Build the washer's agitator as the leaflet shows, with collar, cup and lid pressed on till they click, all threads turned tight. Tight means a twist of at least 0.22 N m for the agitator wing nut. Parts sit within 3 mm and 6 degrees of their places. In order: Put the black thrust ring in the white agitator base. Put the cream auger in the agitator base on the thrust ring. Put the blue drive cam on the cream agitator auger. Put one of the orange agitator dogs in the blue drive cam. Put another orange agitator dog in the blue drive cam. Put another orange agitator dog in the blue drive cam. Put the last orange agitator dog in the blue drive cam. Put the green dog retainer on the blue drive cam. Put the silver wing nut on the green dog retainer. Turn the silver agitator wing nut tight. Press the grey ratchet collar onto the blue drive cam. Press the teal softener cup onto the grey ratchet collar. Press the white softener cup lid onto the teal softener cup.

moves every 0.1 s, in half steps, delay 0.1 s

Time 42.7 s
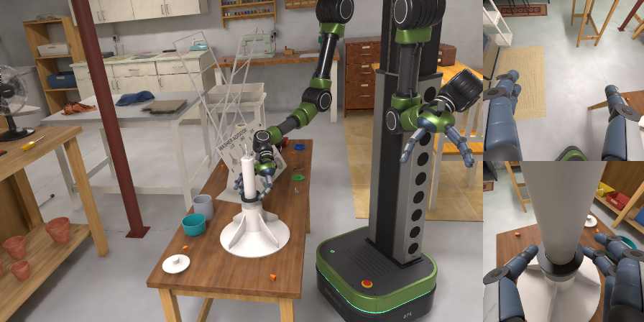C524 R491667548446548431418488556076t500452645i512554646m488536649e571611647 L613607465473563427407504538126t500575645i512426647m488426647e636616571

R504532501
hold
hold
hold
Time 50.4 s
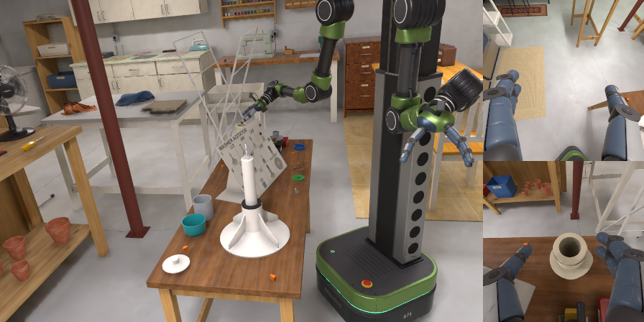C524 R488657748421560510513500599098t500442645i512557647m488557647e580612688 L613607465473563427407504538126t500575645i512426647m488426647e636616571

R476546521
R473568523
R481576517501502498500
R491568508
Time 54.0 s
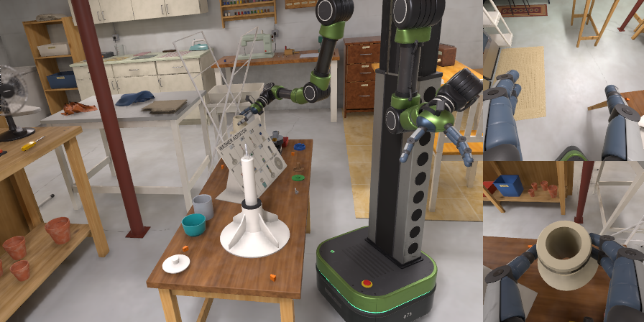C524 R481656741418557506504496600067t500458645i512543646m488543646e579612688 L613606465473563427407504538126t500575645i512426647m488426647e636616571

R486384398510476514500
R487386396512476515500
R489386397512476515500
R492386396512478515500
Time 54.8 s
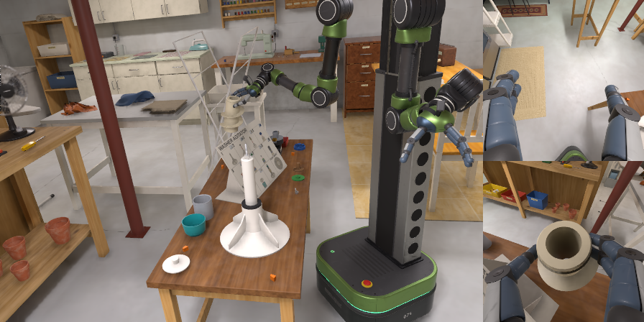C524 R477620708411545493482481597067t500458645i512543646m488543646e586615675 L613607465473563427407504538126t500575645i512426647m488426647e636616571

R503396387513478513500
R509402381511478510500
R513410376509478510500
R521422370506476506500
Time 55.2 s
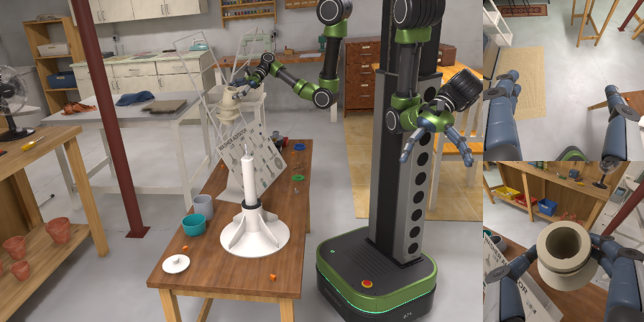C524 R478604690410541485473474593067t500458645i512543646m488543646e587616672 L613607465473563427407504538126t500575645i512426647m488426647e636616571

R527434366503476503500
R535448362503476499500
R542458360500476494500
R548470360499476491500
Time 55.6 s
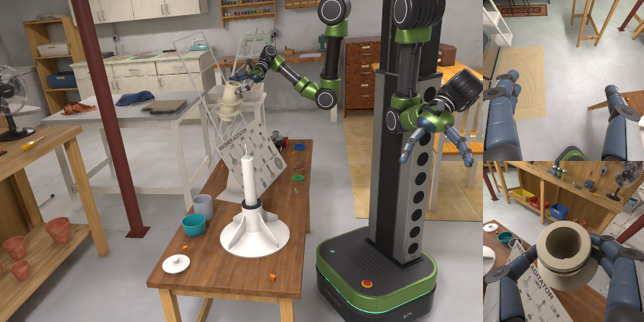C524 R482595669412541475462471588067t500458645i512543646m488543646e588616669 L613607465473563427407504538126t500575645i512426647m488426647e636616571

R553480359498476489500
R554490360496476486500
R557498359497476484500
R558504361495476484500
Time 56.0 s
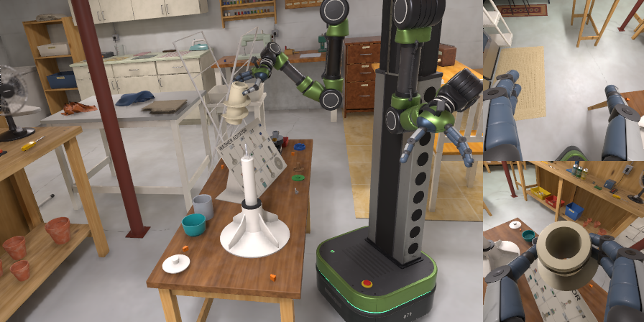C524 R490592647419546465450475583067t500458645i512543646m488543646e591616667 L613607465473563427407504538126t500575645i512426647m488426647e636616571

R558510361496476482500
R560514362495478484500
R560518362495478484500
R560522362495478484500
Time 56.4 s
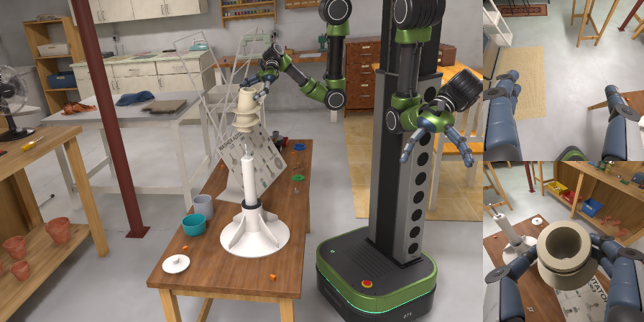C524 R499594624428553455438482576067t500458645i512543646m488543646e594616666 L613607465473563427407504538126t500575645i512426647m488426647e636616571

R559524364495478484500
R559524364495480484500
R559526364495480484500
R556524369495480484500
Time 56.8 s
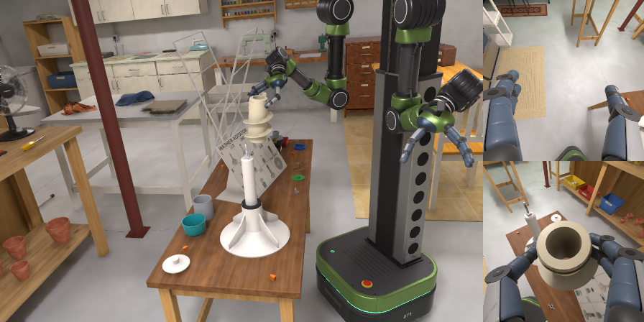C524 R508598603438558446429489570067t500459645i512543646m488543646e595616666 L613607465473563427407504538126t500575645i512426647m488426647e636616571

R552524378495480484500
R543518400494484485500
R532512426495488490500
R519506456
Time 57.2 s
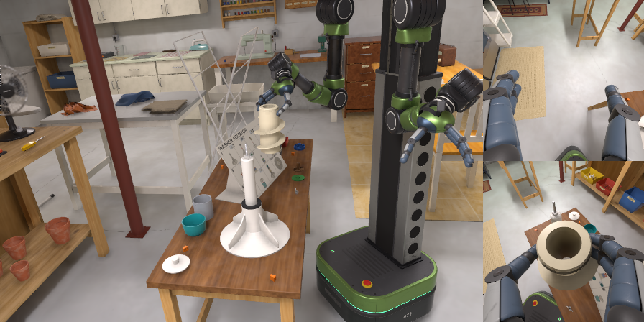C524 R517602584449561440422497563067t500459645i512543646m488543646e593616665 L613607465473563427407504538126t500575645i512426647m488426647e636616571

hold
hold
hold
hold
hold
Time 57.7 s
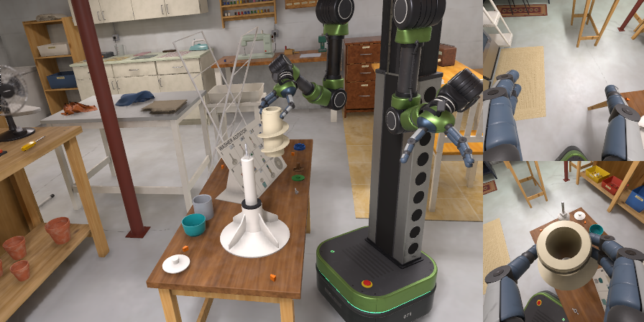C524 R518602580451561438421499561067t500459645i512543646m488543646e592616664 L613607465473563427407504538126t500575645i512426647m488426647e636616571

hold
R501498504
hold
R502498505
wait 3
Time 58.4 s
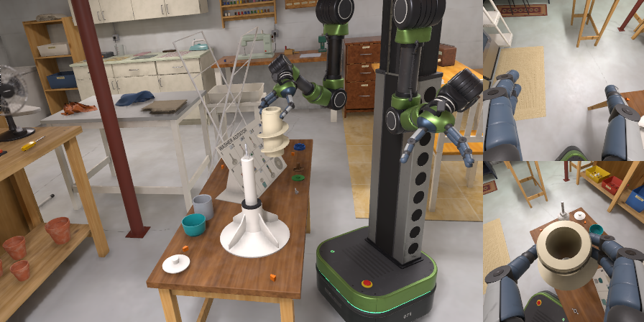C524 R518603580451561438421499561067t500459645i512543646m488543646e592616664 L613607465473563427407504538126t500575645i512426647m488426647e636616571

R485462482
R469426462
R454394444503500499500
R448382436
R447380433
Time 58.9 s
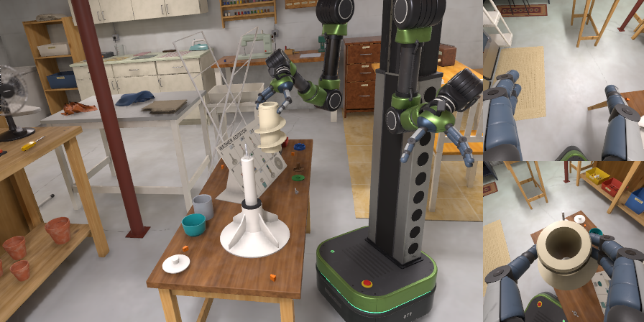C524 R514595576451562438421499561067t500459645i512543646m488543646e583615658 L613607465473563427407504538126t500575645i512426647m488426647e636616571

R446384431
R441406425
R434432416
R426462407
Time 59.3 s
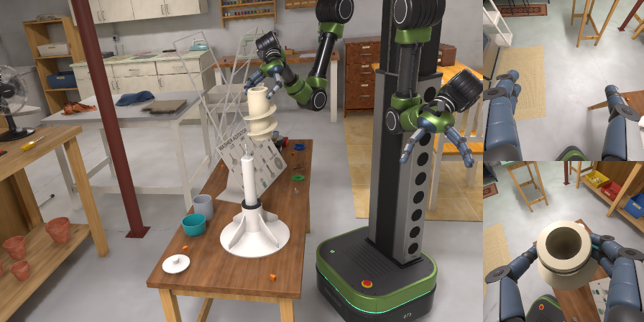C524 R505577564452563439421499561067t500459645i512543646m488543646e563608643 L613607465473563427407504538126t500575645i512426647m488426647e636616571

R424488406
R440524429
R463558453
R484580480
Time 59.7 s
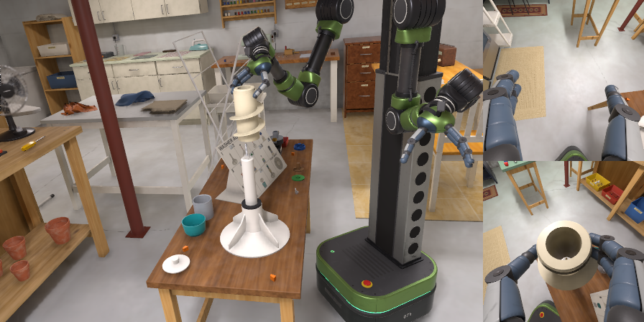C524 R494574550452563439421499561067t500459645i512543646m488543646e554600633 L613607465473563427407504538126t500575645i512426647m488426647e636616571

R495586496
R501574503
R501562504
R501564503
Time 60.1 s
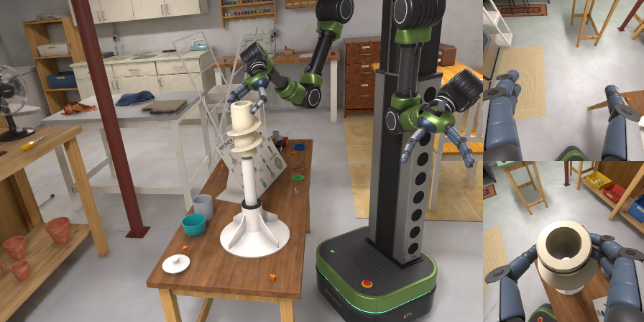C524 R492587547452563439421499561067t500459645i512543646m488543646e558603636 L613607465473563427407504538126t500575645i512426647m488426647e636616571

R501572503
R503590503
R503602503
R502612505
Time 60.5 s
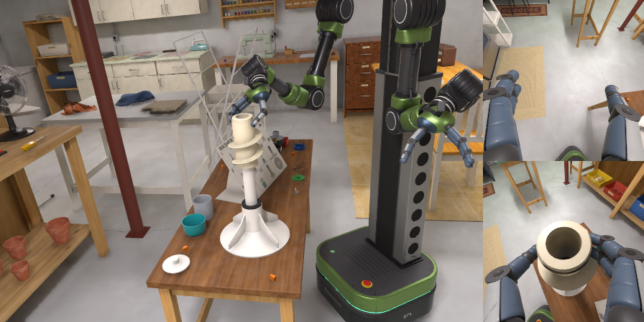C524 R492598546452563439421499561067t500459645i512543646m488543646e562606639 L613607465473563427407504538126t500575645i512426647m488426647e636616571

R502616505
R502616505
R503614503
R503604503
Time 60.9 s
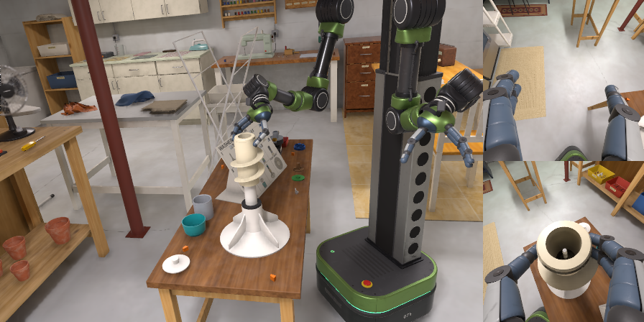C524 R492616547452563439421499561067t500459645i512543646m488543646e568609644 L613607465473563427407504538126t500575645i512426647m488426647e636616571

R503590503
R503568503
R501548503
R501526503
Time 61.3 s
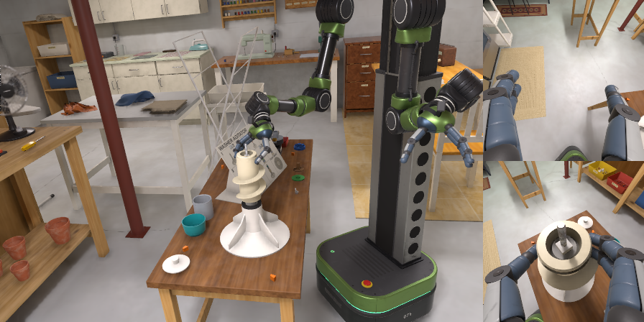C524 R492632547452563439421499561067t500459645i512543646m488543646e571611646 L613607465473563427407504538126t500575645i512426647m488426647e636616571

hold
hold
hold
hold
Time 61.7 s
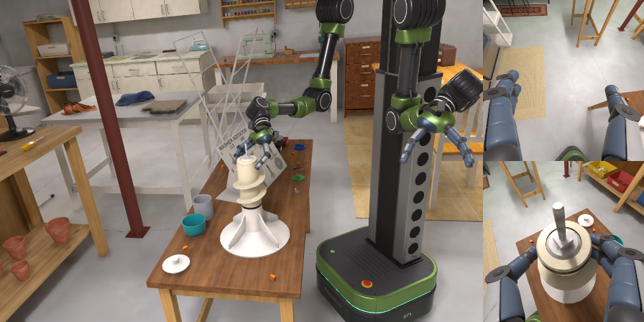C524 R492635547452563439421499561067t500459645i512543646m488543646e571611646 L613607465473563427407504538126t500575645i512426647m488426647e636616571

R501498503t500521497i500482498m500482498
Rt500499500i500500501m500500501
Rt500499500i500501500m500501500
Rt500498500i500503500m500503500
Rt500497500i500503500m500503500
Rt500492500i500507500m500507500
Rt500484500i500512500m500512500
Rt500488501i500510500m500509500
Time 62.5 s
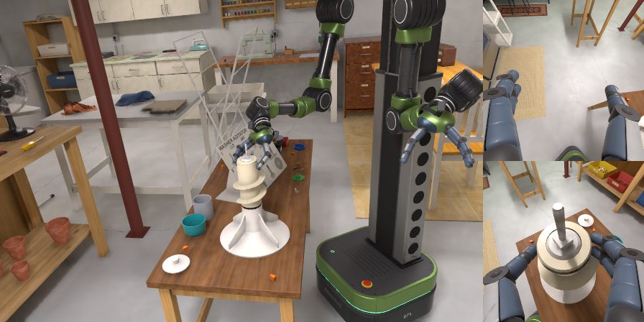C524 R492635547452563439421499561081t500451645i512549647m488549647e571611646 L613607465473563427407504538126t500575645i512426647m488426647e636616571

hold
Rt500499500
R509490510
R523474527
R534458541
